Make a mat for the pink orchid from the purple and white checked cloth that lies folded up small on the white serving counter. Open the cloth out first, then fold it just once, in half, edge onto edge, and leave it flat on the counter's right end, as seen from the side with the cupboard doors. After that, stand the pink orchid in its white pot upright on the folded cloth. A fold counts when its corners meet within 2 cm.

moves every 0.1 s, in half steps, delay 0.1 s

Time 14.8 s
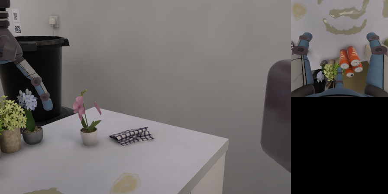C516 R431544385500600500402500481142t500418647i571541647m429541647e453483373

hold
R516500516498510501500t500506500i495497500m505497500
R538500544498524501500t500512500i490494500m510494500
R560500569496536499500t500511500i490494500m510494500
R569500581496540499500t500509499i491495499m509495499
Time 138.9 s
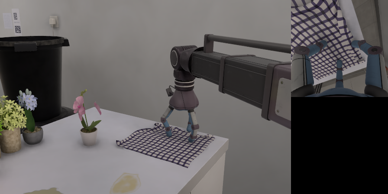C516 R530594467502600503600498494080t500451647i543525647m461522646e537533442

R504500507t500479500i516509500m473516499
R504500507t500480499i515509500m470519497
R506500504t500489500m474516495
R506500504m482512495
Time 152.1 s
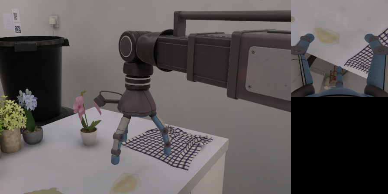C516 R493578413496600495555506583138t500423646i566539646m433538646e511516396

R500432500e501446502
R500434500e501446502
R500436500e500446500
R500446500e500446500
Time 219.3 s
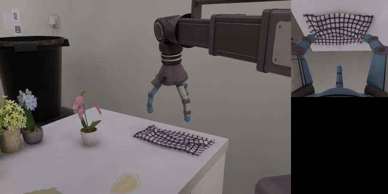C516 R522572465509599513456492590132t500426646i564537646m436537646e526511434

R500504500
R500518500e497518499
R500538500e500536500
R500556500e500550500
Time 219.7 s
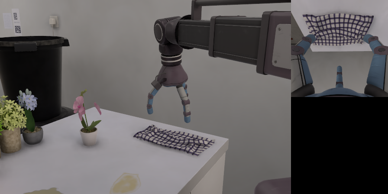C516 R522575465509599513456492590132t500426646i564537646m436537646e526514434

R500566500e501554502
R500568500e501554502
R500564500e500554500
R500554500e497554497
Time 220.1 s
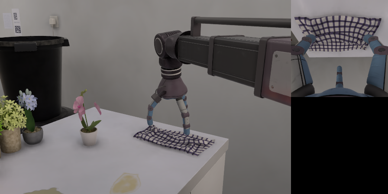C516 R522585465508599512456492590132t500426646i564537646m436537646e527524435

R500536500e497536497
hold
hold
hold
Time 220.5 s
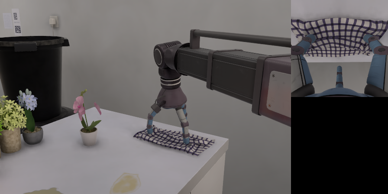C516 R522590465509599513456492590132t500426646i564537646m436537646e526529434

hold
hold
R500502500
R500510500e500510500
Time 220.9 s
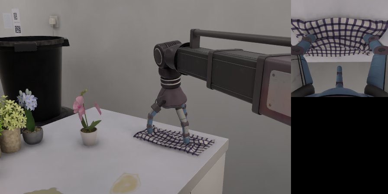C516 R522590465509599513456492590132t500426646i564537646m436537646e526529434

R500518500e500518500
R500520500e500520500
hold
hold
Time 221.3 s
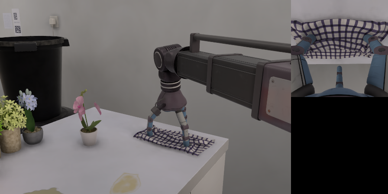C516 R522593465509599513456492590132t500426646i564537646m436537646e526532434

hold
hold
R503498501507500496500
R504496505510500492500
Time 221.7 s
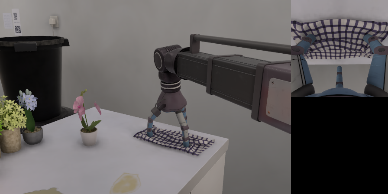C516 R522592465509599514456491590132t500426646i564537646m436537646e526532434

R509496514510500492500
R516496524
R521498531
R521500533
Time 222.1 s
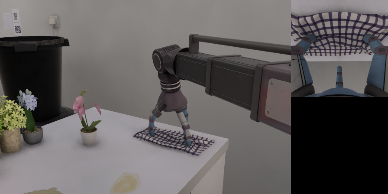C516 R524592469512598518456489589132t500426646i564537646m436537646e527532435

R521500531
R521500531
R521500531
R521500531
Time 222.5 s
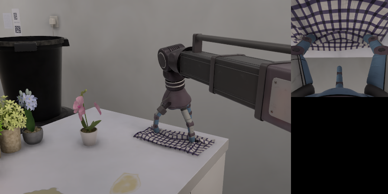C516 R528592475512598518456489589132t500426646i564537646m436537646e530532440

R521500531
R520500529
R513500521
hold
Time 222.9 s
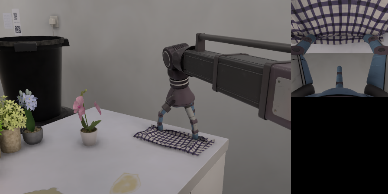C516 R531592480512598518456489589132t500426646i564537646m436537646e532532445

hold
hold
R506500506
R509500514
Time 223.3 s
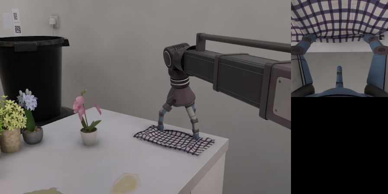C516 R532592480512598518456489589133t500426646i564537646m436537646e533532445

R513500519i499500501
R513500519
R511500513
hold
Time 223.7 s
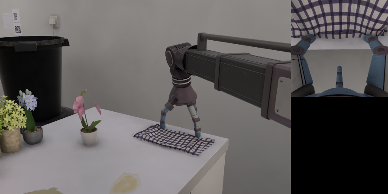C516 R534592483512598518456489589133t500426646i565537647m436537646e534532448

hold
hold
R500498500
R500490500i498500500e498490501
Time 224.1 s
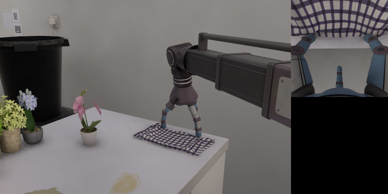C516 R534592483512598518456489589133t500426646i565537647m436537646e535532448

R500476500e498476501
R500456500i499500500e497460499
R500440500i501500500e497450497
R500432500e497446497
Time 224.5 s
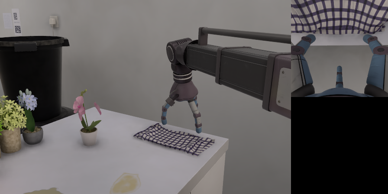C516 R534586483513597518456489589132t500426646i563537647m436537646e534526448

R500432500e497446497
R500434500e497446499
R500434500e500446500
R500440500e501446502
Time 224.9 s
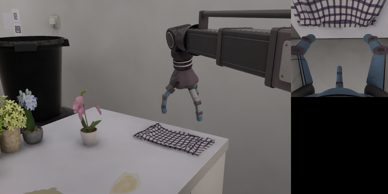C516 R534576483513597519456488589132t500426646i564537647m436537646e534516448

R500454500e502452506
hold
hold
hold
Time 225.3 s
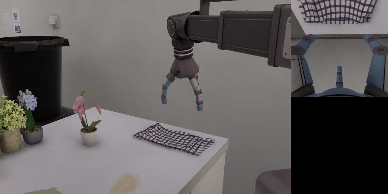C516 R534570483512598518456489589132t500426646i564537647m436537646e534510449

hold
hold
R483504474490500508500t500496500i503502500m497502500
R468508447479500513500t500492500i507504500m493504500
